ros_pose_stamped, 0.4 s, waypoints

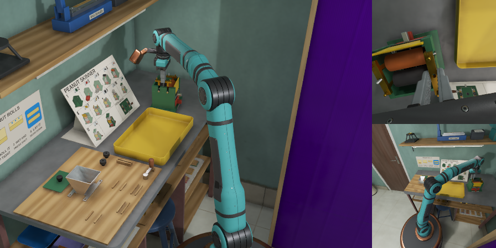R 744 345 176, 0 0 -100, -99 16 0, 13. Base. Camera -1182 163 1146, 84 3 -54, 5 -100 2
pose: {position: {x: 0.7438, y: 0.3445, z: 0.1760}, orientation: {x: 0.650, y: -0.760, z: -0.001, w: 0.001}}
gripper: {position: 0.0132}
base: {forward: 0.0000, left: 0.0000, turn_left: 0.000}

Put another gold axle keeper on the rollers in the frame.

pose: {position: {x: 0.7432, y: 0.3443, z: 0.1638}, orientation: {x: 0.647, y: -0.762, z: 0.000, w: -0.002}}
gripper: {position: 0.0002}
base: {forward: 0.0001, left: -0.0001, turn_left: 0.000}
